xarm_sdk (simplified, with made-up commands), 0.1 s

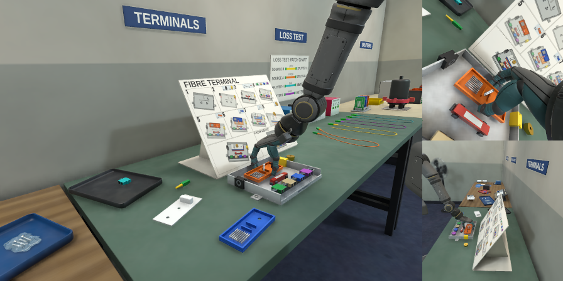R 383 -349 24, 4 -1 -100, 77 -63 4, 46, tips 12 8 104, 20 67 106, 5 67 106. Base. Camera 410 302 292, 18 -95 -27, -98 -17 -5
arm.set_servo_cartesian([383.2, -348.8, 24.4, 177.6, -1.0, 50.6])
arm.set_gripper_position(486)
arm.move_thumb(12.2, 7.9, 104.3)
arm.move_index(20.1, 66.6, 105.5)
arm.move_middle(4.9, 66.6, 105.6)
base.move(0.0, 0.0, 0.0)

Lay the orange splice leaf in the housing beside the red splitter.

arm.set_servo_cartesian([382.7, -348.8, 21.2, 175.7, -0.6, 50.7])
arm.set_gripper_position(329)
arm.move_thumb(13.2, 26.7, 102.3)
arm.move_index(19.3, 57.8, 104.3)
arm.move_middle(4.5, 59.2, 104.0)
base.move(-0.1, 0.0, 0.0)
